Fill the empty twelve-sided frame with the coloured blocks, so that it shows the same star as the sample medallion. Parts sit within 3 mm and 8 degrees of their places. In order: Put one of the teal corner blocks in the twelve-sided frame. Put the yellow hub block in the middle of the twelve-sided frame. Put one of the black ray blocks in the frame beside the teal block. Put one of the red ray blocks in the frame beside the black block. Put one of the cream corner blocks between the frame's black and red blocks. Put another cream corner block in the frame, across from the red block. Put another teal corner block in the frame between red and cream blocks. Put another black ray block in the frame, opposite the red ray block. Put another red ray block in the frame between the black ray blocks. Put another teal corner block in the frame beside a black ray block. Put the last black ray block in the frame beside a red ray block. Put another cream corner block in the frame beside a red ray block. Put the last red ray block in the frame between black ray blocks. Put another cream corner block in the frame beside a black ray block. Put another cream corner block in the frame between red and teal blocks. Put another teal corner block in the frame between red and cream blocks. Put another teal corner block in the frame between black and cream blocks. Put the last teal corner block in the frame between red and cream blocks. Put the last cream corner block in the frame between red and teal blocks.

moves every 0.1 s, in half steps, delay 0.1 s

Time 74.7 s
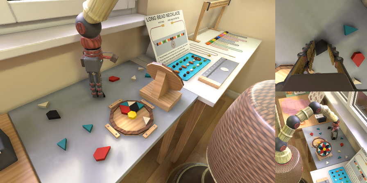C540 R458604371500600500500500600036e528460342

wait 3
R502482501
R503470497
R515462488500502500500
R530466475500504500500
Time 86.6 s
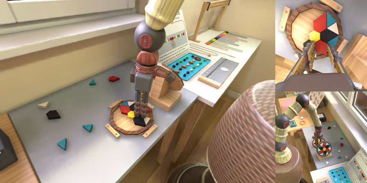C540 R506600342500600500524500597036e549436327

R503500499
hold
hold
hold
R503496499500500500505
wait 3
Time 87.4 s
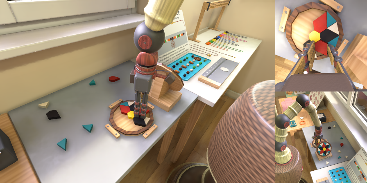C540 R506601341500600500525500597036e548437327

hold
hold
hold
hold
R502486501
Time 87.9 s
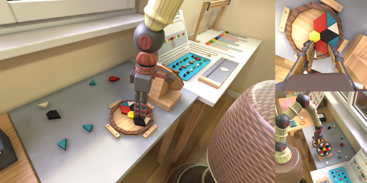C540 R506601341500600500525500597041e548437327

R501474503
R494466517500498500500
R485468535500496500500
R469478563500496500500
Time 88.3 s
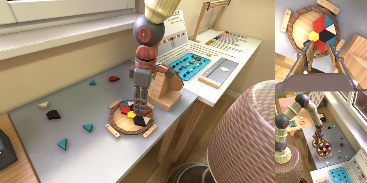C540 R505596344500600500524500597041e551434327

R462490582500496500500
R458498593500494500500
R458500595502492501500
R463500597502492501500
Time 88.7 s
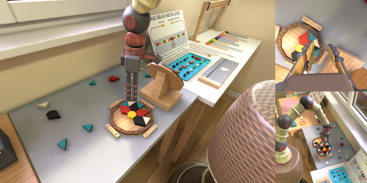C540 R496595362500600499520501598041e549437335

R473498601502492501500
R497498603502492501500
R523498602504492501500
R549496594504492501500
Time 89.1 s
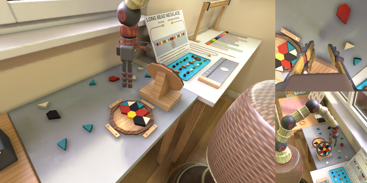C540 R492596384501600499514501599041e547443347

R567496585502492501500
R576496580502492501500
R575498575502494501500
R565498568502494501500
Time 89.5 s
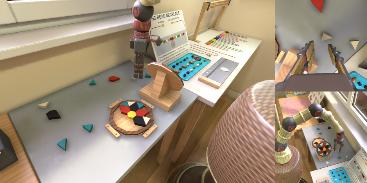C540 R506595402500600499508501600041e554444357

R557498556503494499500
R541496540503496499500
R525496524
R514496509
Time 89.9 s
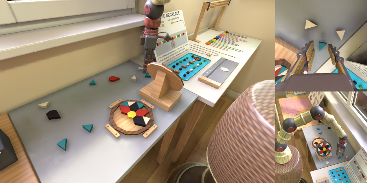C540 R516596414499600500505500600041e561444364

R506498500500498500500
hold
hold
R502506501
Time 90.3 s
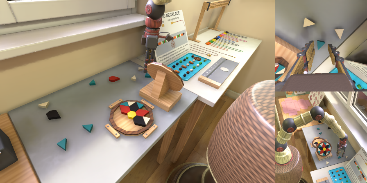C540 R517596414499600500504500600041e561444365

R502518501
R503528499
R503528499
R503522499
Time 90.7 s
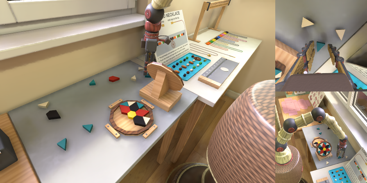C540 R517601414500600499504501600041e560447366

R502512501
R503504499
hold
hold
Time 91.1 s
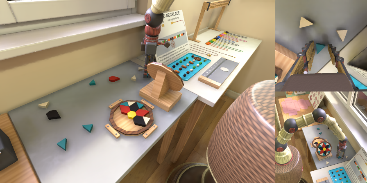C540 R517604414500600500504500600041e559450368

hold
R503496499500500500485
hold
hold
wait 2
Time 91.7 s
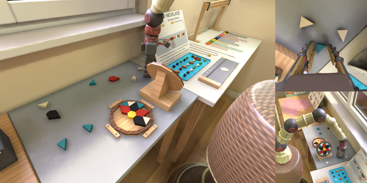C540 R517604414500600500504500600038e559450368

hold
hold
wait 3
R500482500
R501468498
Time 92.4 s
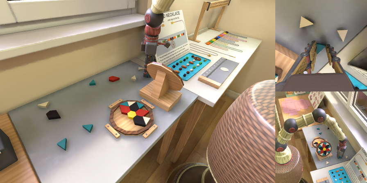C540 R517604414500600500504500600028e559450368

R495460490502498501500
R486462478500494500500
R470470460500492500500
R456478444500490500500
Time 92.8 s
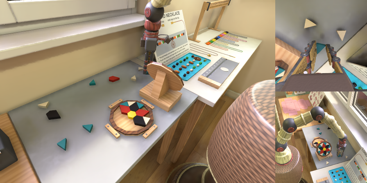C540 R515597412500600500502500600028e560445364

R448488431500488500500
R444494425500486500500
R441498422498484499500
R440498419498482499500
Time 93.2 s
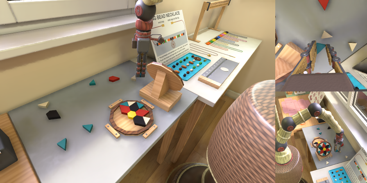C540 R504595399500600501493499600028e554443356

R441500415499482502500
R445500409499482502500
R461498399499482502500
R480498393499482502500
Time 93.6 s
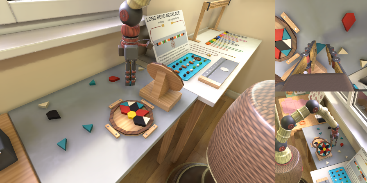C540 R491595381500600501480499598028e547443346

R506500392497482501500
R525500394497482501500
R532498397497482501500
R536498398498482499500
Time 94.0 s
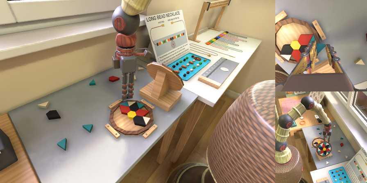C540 R491596358500600501467499594028e546440334

R536500405498484499500
R536500411500486500500
R532500420498488499500
R527498431497488501500
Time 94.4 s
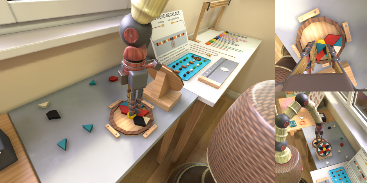C540 R498596337500600501456499590028e548435323

R520498450497490501500
R516498467498494499500
R508496484
hold
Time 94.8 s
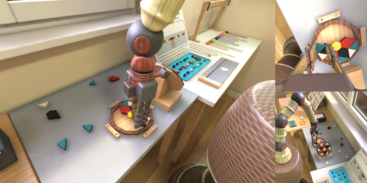C540 R502596326500600501450499586028e549434317

hold
hold
R502506501500498500500
R502516501
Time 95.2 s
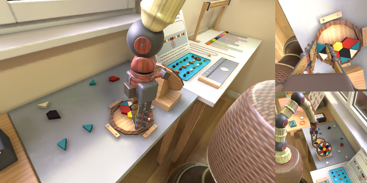C540 R502596325500600500450500586028e549434316

R503518503
R502512505
R504506501
R504502499
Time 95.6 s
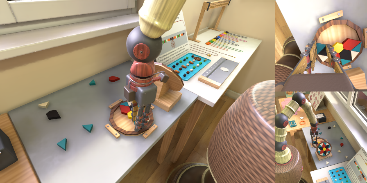C540 R502600326500600500449500586028e547436317

hold
hold
hold
R503496499500502500505
hold
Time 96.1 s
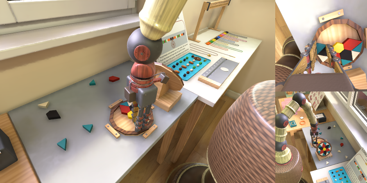C540 R502601326500600500449500586028e547437318

hold
hold
hold
hold
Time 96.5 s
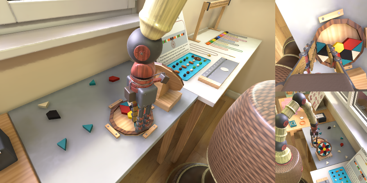C540 R502601326500600500449500586033e547437318

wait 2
R503486499499500502515
R500474500
R487470502
R469474504501504498500
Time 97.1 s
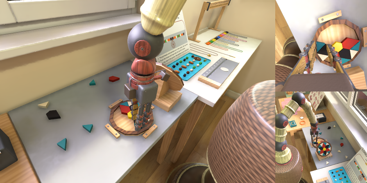C540 R502598326499600500450500586034e548435317

R446480508501506498500
R428486513500508500500
R416492515500510500500
R407494516500512500500
